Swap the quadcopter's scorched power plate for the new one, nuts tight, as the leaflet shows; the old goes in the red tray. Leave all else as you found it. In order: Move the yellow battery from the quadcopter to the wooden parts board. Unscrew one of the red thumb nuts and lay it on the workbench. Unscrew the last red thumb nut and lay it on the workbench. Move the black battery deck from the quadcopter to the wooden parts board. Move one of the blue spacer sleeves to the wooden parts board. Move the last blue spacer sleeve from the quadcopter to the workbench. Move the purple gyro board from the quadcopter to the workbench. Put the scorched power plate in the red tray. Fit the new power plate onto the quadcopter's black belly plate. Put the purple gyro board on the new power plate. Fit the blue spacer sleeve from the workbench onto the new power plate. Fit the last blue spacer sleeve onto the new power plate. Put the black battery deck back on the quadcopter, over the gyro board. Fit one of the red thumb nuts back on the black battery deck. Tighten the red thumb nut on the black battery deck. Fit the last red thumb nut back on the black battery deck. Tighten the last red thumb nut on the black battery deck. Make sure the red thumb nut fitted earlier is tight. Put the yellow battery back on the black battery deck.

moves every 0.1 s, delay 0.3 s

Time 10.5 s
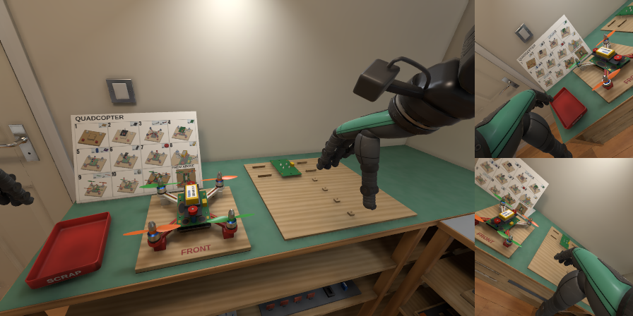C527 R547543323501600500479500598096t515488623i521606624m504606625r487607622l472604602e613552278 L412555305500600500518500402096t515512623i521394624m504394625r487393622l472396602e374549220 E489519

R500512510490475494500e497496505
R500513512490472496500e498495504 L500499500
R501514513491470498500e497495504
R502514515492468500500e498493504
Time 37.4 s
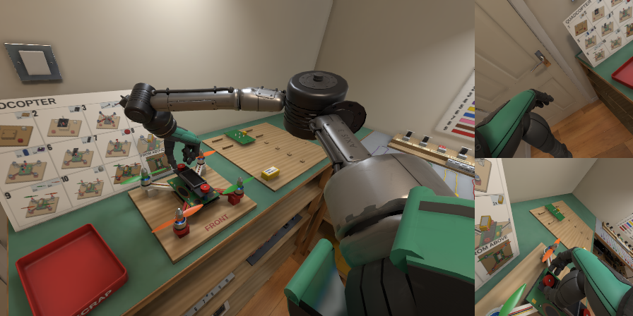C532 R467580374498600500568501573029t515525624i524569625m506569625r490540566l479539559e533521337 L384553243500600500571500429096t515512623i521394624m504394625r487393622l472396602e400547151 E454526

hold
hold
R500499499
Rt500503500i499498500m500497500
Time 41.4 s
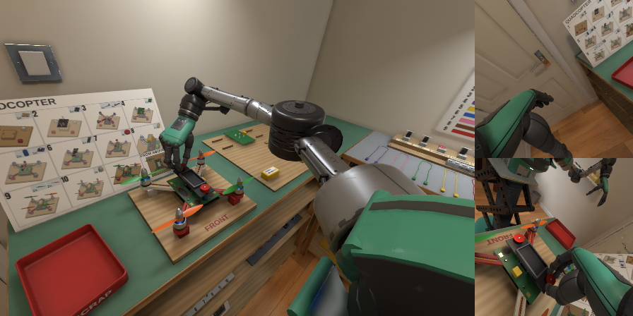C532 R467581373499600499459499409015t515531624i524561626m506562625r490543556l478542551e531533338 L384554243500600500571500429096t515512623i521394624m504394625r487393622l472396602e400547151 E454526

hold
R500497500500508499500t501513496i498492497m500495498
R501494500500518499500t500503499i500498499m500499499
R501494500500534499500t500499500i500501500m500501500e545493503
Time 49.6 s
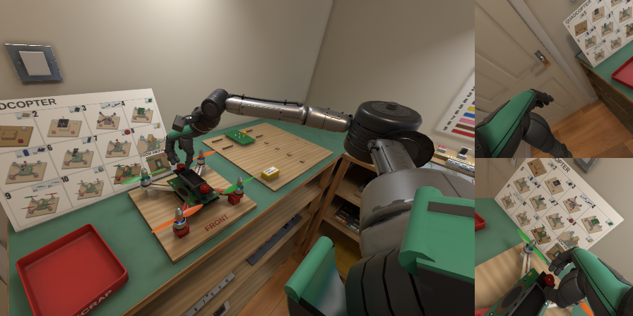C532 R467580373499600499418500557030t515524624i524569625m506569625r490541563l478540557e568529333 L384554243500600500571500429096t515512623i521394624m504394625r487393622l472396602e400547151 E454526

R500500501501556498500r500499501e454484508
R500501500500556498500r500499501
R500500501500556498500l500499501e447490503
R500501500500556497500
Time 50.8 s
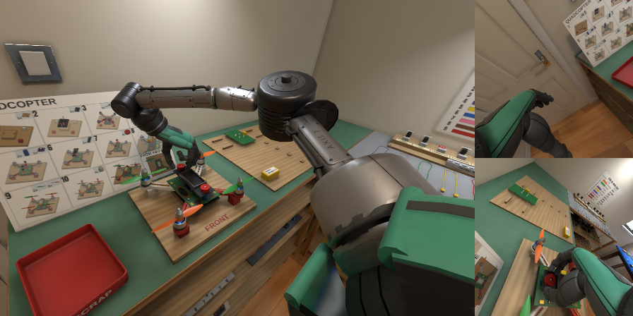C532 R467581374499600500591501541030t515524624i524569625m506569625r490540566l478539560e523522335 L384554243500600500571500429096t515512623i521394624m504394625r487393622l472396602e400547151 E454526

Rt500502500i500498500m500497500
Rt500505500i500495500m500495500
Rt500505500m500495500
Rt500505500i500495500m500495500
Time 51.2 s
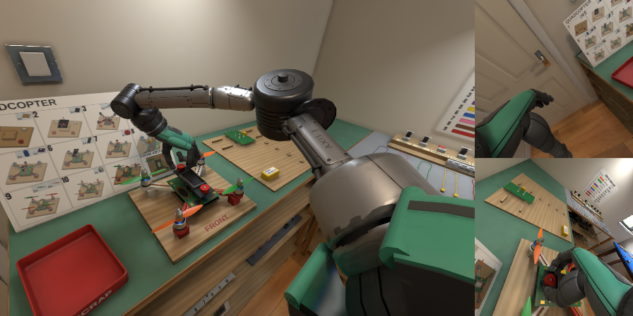C532 R467582374499600500592501540030t515524624i524569625m506569625r490540566l478539560e522521335 L383554243500600500571500429096t515512623i521394624m504394625r487393622l472396602e400547151 E454526

Rt500504500i500495500m500495500
Rt500503499i500499500m500498499
Rt501511497i499497499m500495498r500500498l501501498
Rt501518494i499493497m500492496r500500497
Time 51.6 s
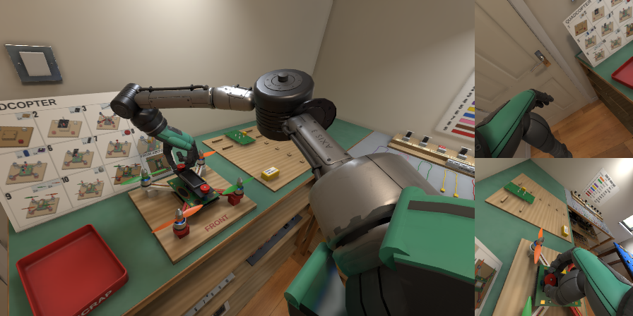C532 R467582374499600500592501540020t515529625i524563625m506564626r490540566l478539560e522521335 L383554243500600500571500429096t515512623i521394624m504394625r487393622l472396602e400547151 E454526

R500500500500499500500t502521493i499491497m499490496r500500497l501500497
R500499500500494500500t501521493i499491497m499489495r500500497l500500497
R501499500500487500500r500500497
R501499500500477500500r500500497l501500498
R501499500500468500500r500500497l501501498
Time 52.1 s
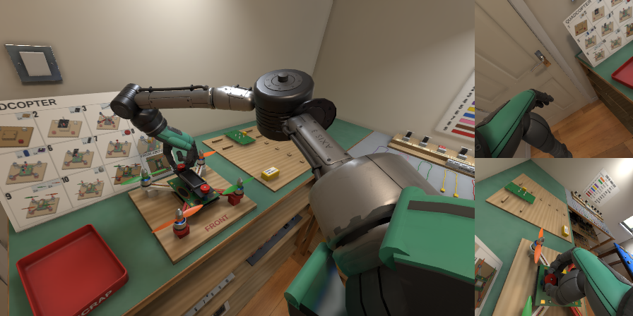C532 R467582374499600500591501541016t516531624i524561625m506563625r490540563l479539557e522521335 L383554243500600500571500429096t515512623i521394624m504394625r487393622l472396602e400547151 E454526

R501499500500458501500
R501499500500450501500r500501497l500500498e546496503
R501499500500447501500l500500498
R501499499500447501500e550505499
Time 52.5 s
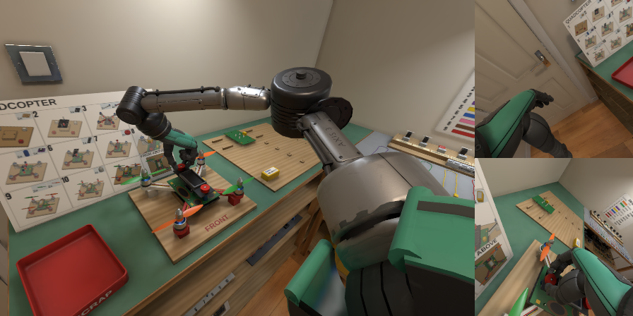C532 R467582374500600500569500572016t516531624i524561625m506562625r490540560l479540554e529520336 L383554243500600500571500429096t515512623i521394624m504394625r487393622l472396602e400547151 E454526

R501499500500446501500
R501499500500446501500r499501499l500501499e547512494
R501499500500447502500
R501499500500449502500
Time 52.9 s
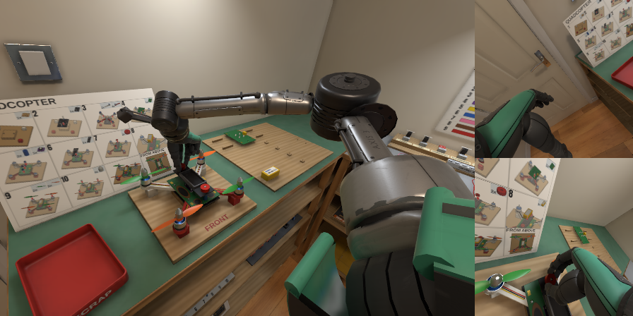C532 R467582373500600499500501600015t516531624i524561625m506562625r490541557l479540552e548520336 L384553243500600500570500429096t515512623i521394624m504394625r487393622l472396602e400547151 E454526

R501499500500452502500t500520493r500502499l500501500
R500499500500455502500
R500499500500456501500e502505500
R500499501499457501500
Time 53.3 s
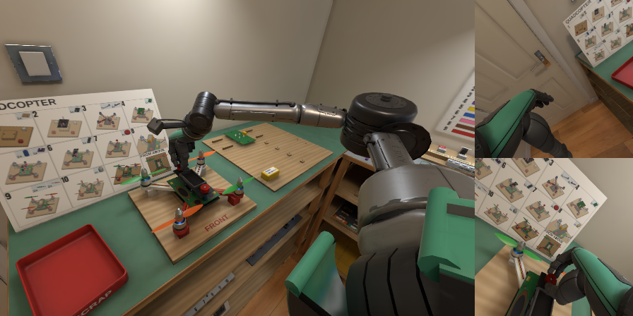C532 R467582373501600500431501572015t516531624i524562625m506562625r490541556l478541551e565526334 L383554243500600500571500429096t515512623i521394624m504394625r487393622l472396602e400547151 E454526

R500499501499457501500e487510505
R500499501499454501500
R500499500499449501500
R500499500499446501500
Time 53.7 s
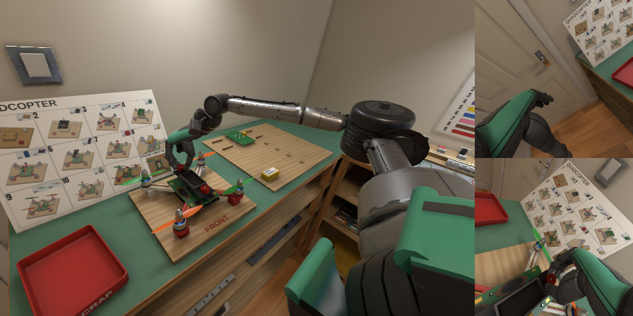C532 R467582374501600500401501517015t516531624i524562625m505562625r490543556l478542551e566529334 L383554243500600500571500429096t515512623i521394624m504394625r487393622l472396602e400547151 E454526

R499500500499446501500
R499500499499452501500
R499500499499458501500
R499500499499468500500
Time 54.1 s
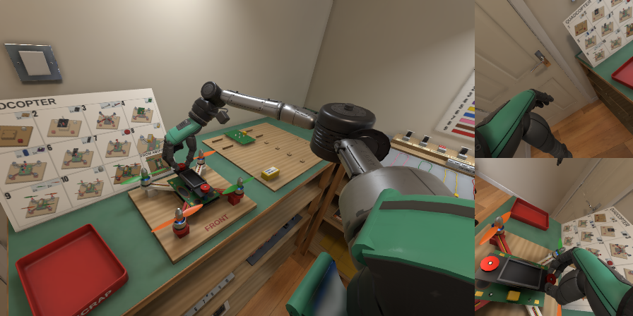C532 R467582374500600500416500446015t516532624i524562625m505562625r490543556l478542551e553532338 L384553243500600500571500429096t515512623i521394624m504394625r487393622l472396602e400547151 E454526

R499500499500478499500
R499500499500488499500t499519493i498491497
hold
hold
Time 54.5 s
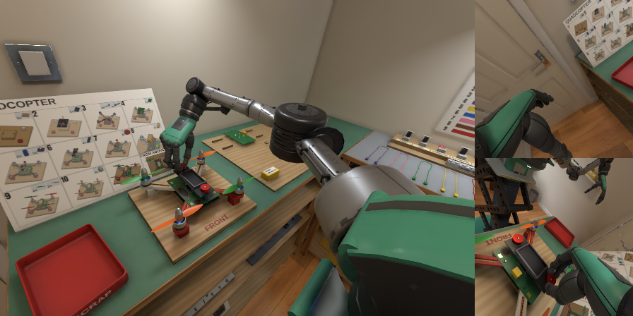C532 R467581374499600499457499410015t516531624i524561625m505562625r490543556l478542551e533534338 L384554243500600500571500429096t515512623i521394624m504394625r487393622l472396602e400547151 E454526

hold
R500496499500507500500t499512497i499495499m500494498
R500493499500518500500t500502500i500499500m500499500e525493504
R500493500500534499500t500499500i500501500m500501500e544492503
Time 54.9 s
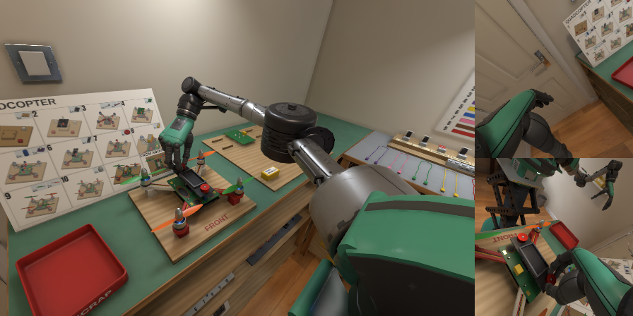C532 R467581374499600500463499407015t516531624i524561625m505562625r490543556l478542551e528535338 L384553243500600500571500429096t515512623i521394624m504394625r487393622l472396602e400547151 E454526

R500495500500547499500t501499500i500501500m500501500e558496500
R501499499500554500500t501497500i500503500m500503500e563498496
R501499500500555500500t500497500i500503500m500503500
R501499500500553500500t500495500i500505500m500505500r500498502l500499502
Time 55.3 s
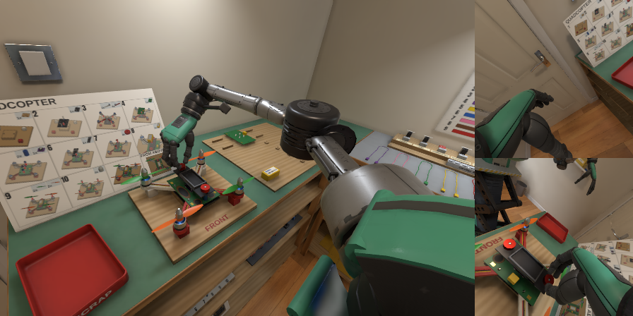C532 R467580374501600500433500426016t515531624i524562625m505562625r490543556l478542551e538532339 L384554243500600500571500429096t515512623i521394624m504394625r487393622l472396602e400547151 E454526

R501500499500550500500i500504500r500499504
R500500499501548501500t499497500i500503500m501503500r500497505l501498505
R500500500501547500500i500502500r500499506l501499503e517494494
R500499500500547500500r500500504
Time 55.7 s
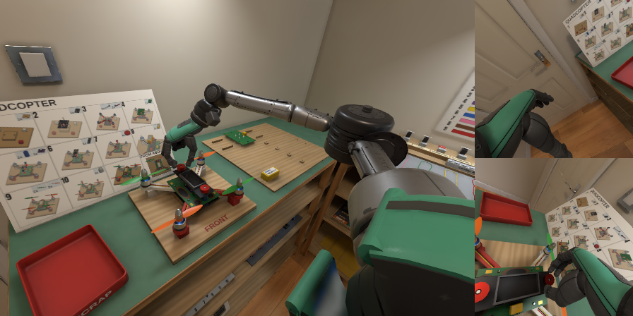C532 R467580374501600499400501494025t516526624i524566625m506567625r490542557l478541552e560532336 L383554243500600500571500429096t515512623i521394624m504394625r487393622l472396602e400547151 E454526

R500499500500547500500r500500504l500500502
R499500500501548499500r500500502
R499500501501551498500r500500502e475488508
R500500501500555498500l500500502
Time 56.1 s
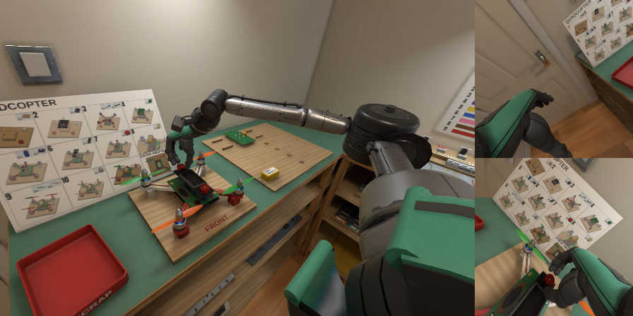C532 R467580373499600499419500559030t515524624i524569625m506569625r490541563l479540556e568530333 L383554243500600500571500429096t515512623i521394624m504394625r487393622l472396602e400547151 E454526

R500500501500556498500r500500501e455486509
R500501501500556498500
R500499501501556498500l501499501e446490504
R500500500500556498500
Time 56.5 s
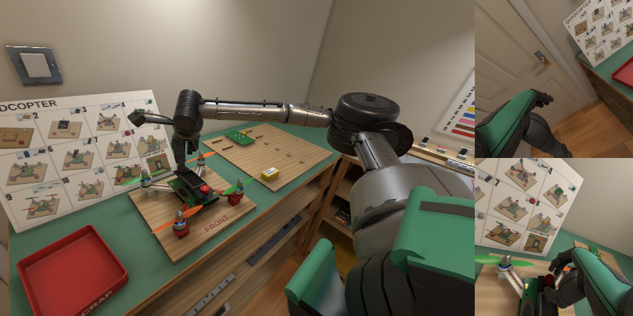C532 R467580373499600499481501598030t515524624i524569625m507569625r490541565l478540558e559527336 L383554243500600500571500429096t515512623i521394624m504394625r487393622l472396602e400547151 E454526

R500499500500556497500e447499497
R500501499499554497500e450497493
R500503499499541498500
R500505499500526499500e475500495
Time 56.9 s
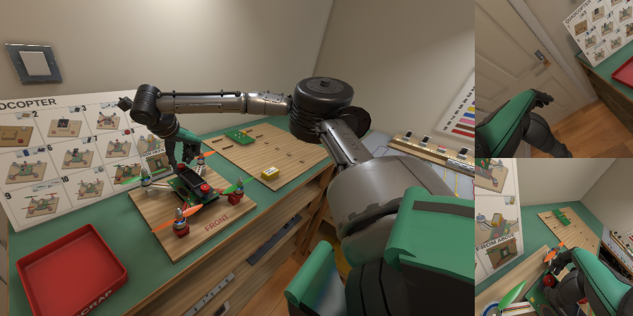C532 R467580374498600500558501581030t515524624i524569625m507569625r490540566l479539560e539523337 L384554243500600500571500429096t515512623i521394624m504394625r487393622l472396602e400547151 E454526

R500504499500513499500e487498496
hold
hold
Rt500502500i500498500m500497500
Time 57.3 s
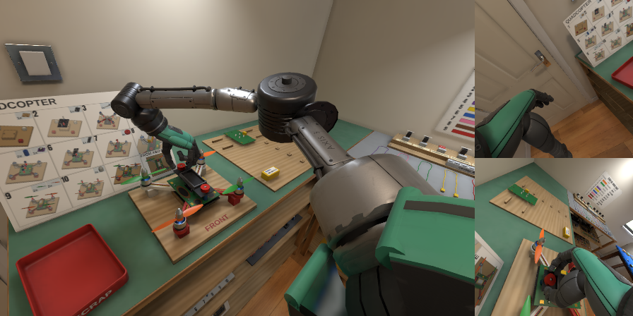C532 R467581374499600500591501541030t515524624i524569625m507569625r490540566l479539560e523522335 L384554243500600500571500429096t515512623i521394624m504394625r487393622l472396602e400547151 E454526

Rt500508500i500492500m500495500
Rt500504500i500496500m500495500
Rt500504500i500495500m500495500
Rt500499500m500498500
Rt501508498i499496499m500497498r500500499l500500499
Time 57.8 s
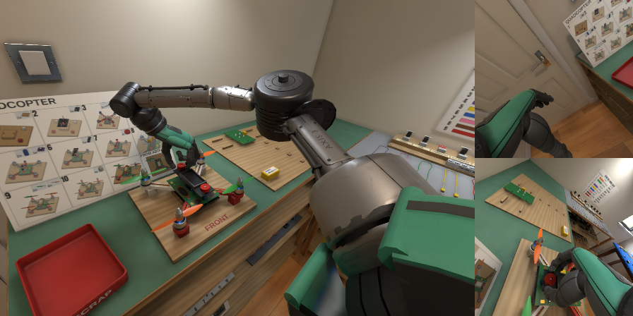C532 R467581373500600500592500540025t515527624i524567625m506567625r490540566l479539560e522522335 L384553243500600500571500429096t515512623i521394624m504394625r487393622l472396602e400547151 E454526

R500500500t501516495i499493498m499494497r500500497l500500497
Rt502521493i498491497m499491496
R500500500500499500500r500500497l501500497
R501499500500494500500i499490497m500490497r500500497l501501498
R501499500500486500500i499490497l501501498
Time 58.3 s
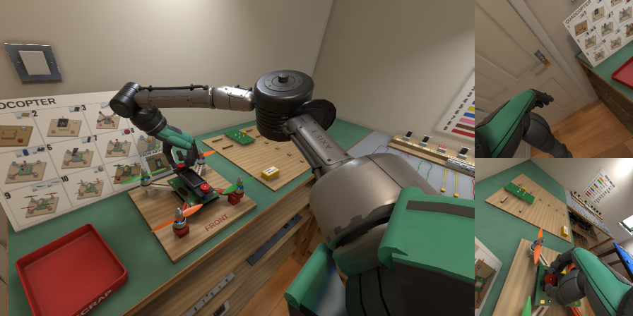C532 R467581373500600500592500540018t515530624i524562625m506563625r490540565l479539558e522522335 L384553243500600500571500429096t515512623i521394624m504394625r487393622l472396602e400547151 E454526

R501500500500476501500r500500497l500500498
R501500500500466501500t501520493m500491496l500500498
R501499500500457501500r500501497l500500498e537492503
R501499500500450501500
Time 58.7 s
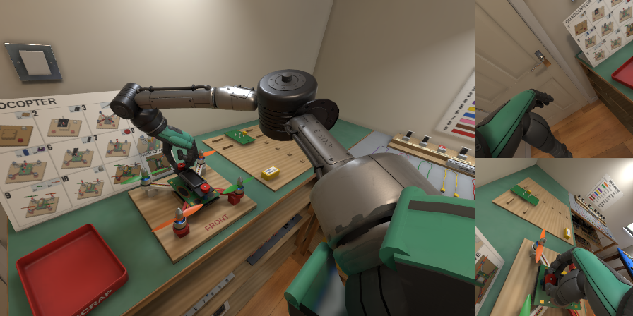C532 R467581374500600500587500549016t516531624i524562625m506562625r490540561l479540555e524521335 L384553243500600500571500429096t515512623i521394624m504394625r487393622l472396602e400547151 E454526

R501500500500447501500r500501498l500501498
R501499500500446501500e550507499
R501499500500446501500r499501499
R501499500500447501500
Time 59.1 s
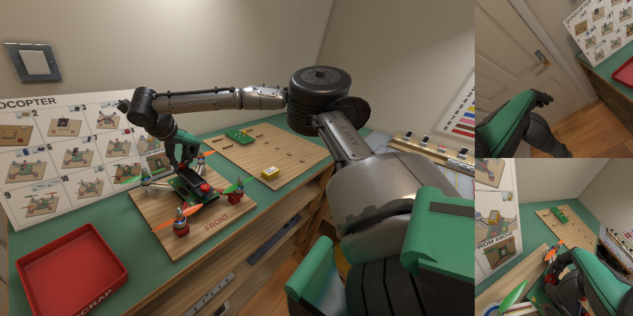C532 R467581374500600500545501589016t516531624i524561625m507562625r490541558l479540553e539519337 L384553243500600500571500429096t515512623i521394624m504394625r487393622l472396602e400547151 E454526

R501500500500448501500e539513492
R500500500500449502500t500519494r500501499l500501500
R500499500500451502500
R501499500500453501500
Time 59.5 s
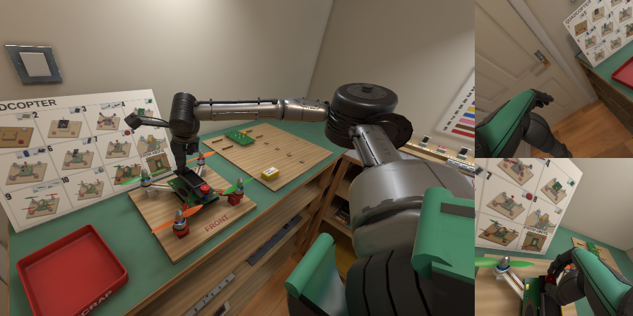C532 R467582373501600499468501595016t516531624i524562625m507563625r490542557l478541551e559524335 L383554243500600500571500429096t515512623i521394624m504394625r487393622l472396602e400547151 E454526

R501500501499455501500
R500499501499456501500
R500499501499455501500
R500500501499451501500
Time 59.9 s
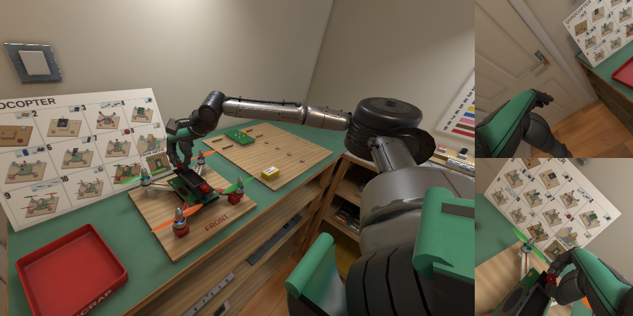C532 R467581373501600500414500550016t515531624i524562625m507563625r490542556l478542551e567528333 L384553243500600500570500429096t515512623i521394624m504394625r487393622l472396602e400547151 E454526

R500500501499448501500
R500500500499447501500
R499500500499448501500
R499500500499453501500e443502503
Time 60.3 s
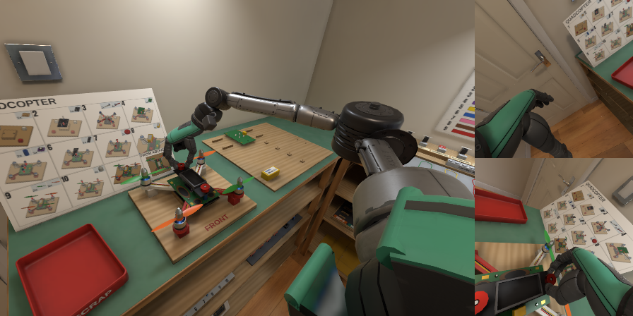C532 R467581374501600501401501486016t515531624i524562625m507563625r490542556l478542551e561530336 L384553243500600500571500429096t515512623i521394624m504394625r487393622l472396602e400547151 E454526

R499500499499460500500
R499500499499471499500
R499500499499481499500
R499500499499490499500
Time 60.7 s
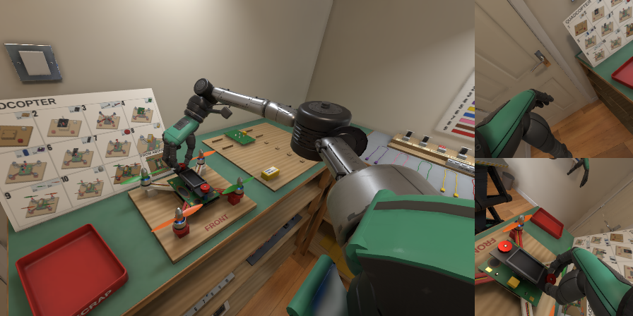C532 R467581374499600501437500423016t516531624i524562625m507563625r490542556l478542551e540533339 L384554243500600500571500429096t515512623i521394624m504394625r487393622l472396602e400547151 E454526

hold
R500500499
hold
R499500499500502500500t500514496i499494498m499493497
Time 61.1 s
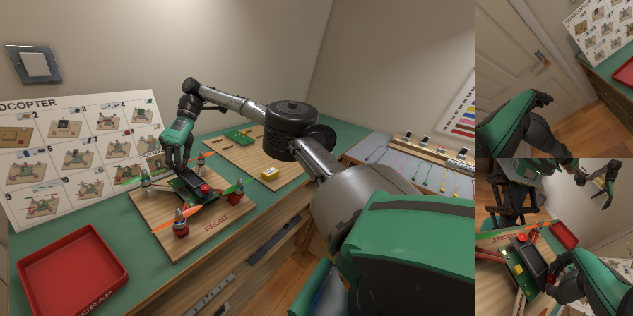C532 R467582374499600500463500407016t516531624i524562625m507563625r490542556l478542551e528534338 L383554243500600500571500429096t515512623i521394624m504394625r487393622l472396602e400547151 E454526

R499496499500509500500t500504499i500498499m500498499
R500493499500519500500t500499500i500501500m500501500
R500494500500535500500i500502500m500501500e546495504
R501496500500548500500t500499500i500502500m500502500e559492501
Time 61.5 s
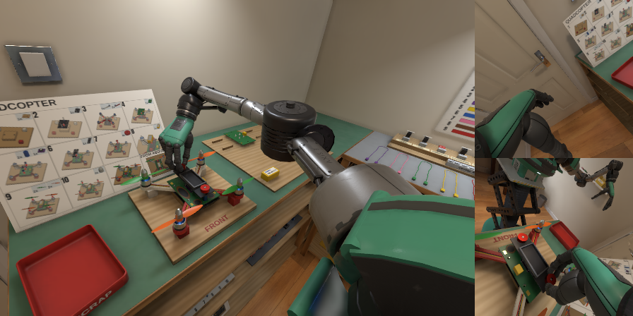C532 R467582374500600500463500407016t516531624i524561625m507563625r490542556l478542551e528534338 L383554243500600500571500429096t515512623i521394624m504394625r487393622l472396602e400547151 E454526

R501499499500554500500t500497500i500503500m500503500
R501499499500555500500t500495500i500505500m500505500r500499502l500499501
R501499499500553500500i500505500r500499504l501498503
R500499500500550501500r500499503l501497504
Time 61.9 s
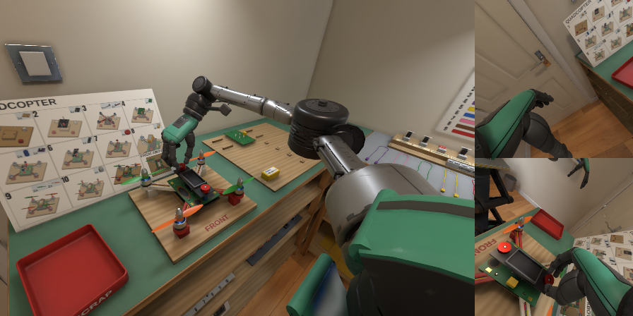C532 R467580374500600500425501434019t515530624i524563625m506564625r490542556l478542551e545531339 L384554243500600500571500429096t515512623i521394624m504394625r487393622l472396602e400547151 E454526

R500499500500547501500r500499506l501499505
R500500499500546500500e515493494
R500500499500545500500r500499504l500500503
R500499500500546500500r500500502
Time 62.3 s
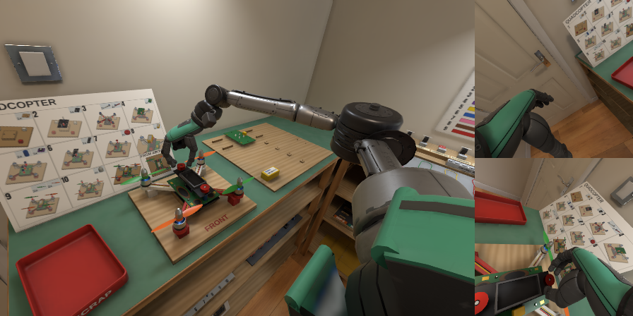C532 R467580374501600500400501504029t515525624i524569625m506569625r490541559l479540554e564530335 L383554243500600500571500429096t515512623i521394624m504394625r487393622l472396602e400547151 E454526

R500501501500548499500r500500502l500500502
R499500501501552498500e475486506 Le499500500
R499500501501555498500
R500500501501556498500
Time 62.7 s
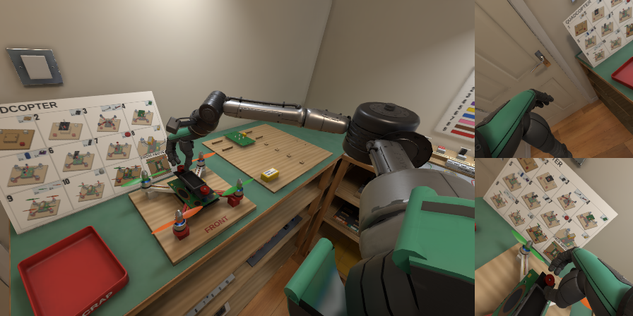C532 R466581374499600499424500565029t515525624i524569625m506569625r490540564l479539558e567529334 L383555243500600500571500429096t515512623i521394624m504394625r487393622l472396602e400547151 E454526

R500499501500556498500e449485505
R500500500500556498500
R500499500500556498500
R500500500499556498500e447500497
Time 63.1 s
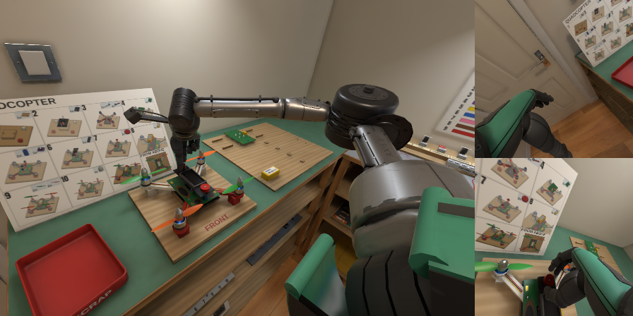C532 R467580373499600499491500600029t515525624i524569625m506569625r490540566l478539559e555523336 L384554243500600500571500429096t515512623i521394624m504394625r487393622l472396602e400546150 E454526

R500501500499554498500 Le500503501
R500503499499541498500
R500506498499526498500e475506496
R501505499500513499500e487500497
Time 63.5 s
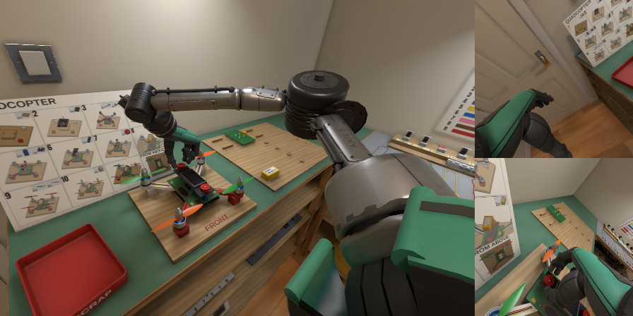C532 R467580374498600500566501575029t515525624i524569625m506569625r490540566l478539559e533520337 L384554243500600500571500429096t515512623i521394624m504394625r487393622l472396602e400546150 E454526

Re496500499
hold
hold
Rt500502500i500498500m500498500
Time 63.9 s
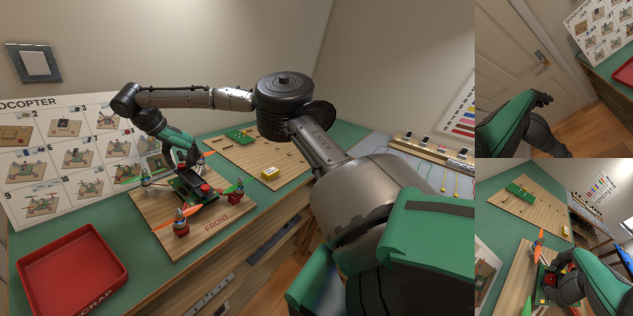C532 R467581374500600500592500540029t515525624i524569625m506569625r490540566l478539559e522522335 L384554243500600500571500429096t515512623i521394624m504394625r487393622l472396602e400547151 E454526

Rt500504500i500493500m500495500
Rt500504500
R500499500t500504500m500495500
Rt500504500i499496500m500495500
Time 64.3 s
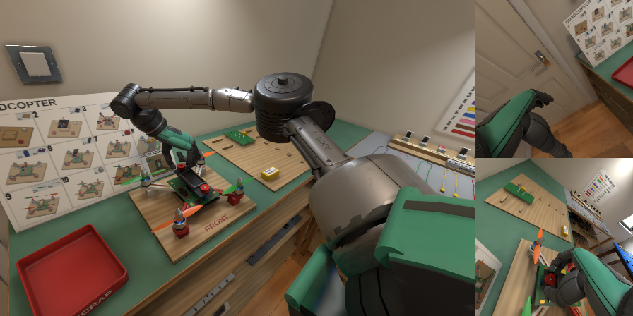C532 R467582374500600500592500540028t515525624i524569625m506569625r490540566l478539559e522522335 L383554243500600500571500429096t515512623i521394624m504394625r487393622l472396602e400547151 E454526

Rt499500500i499500500m499500500
Rt500508498i499496499m500497498r500500499l500500499
Rt501516495i499493498m500494497r500500497l501500497
R500500499500499500500t502520493i499490497m500491496
R500499500500493500500r500500497
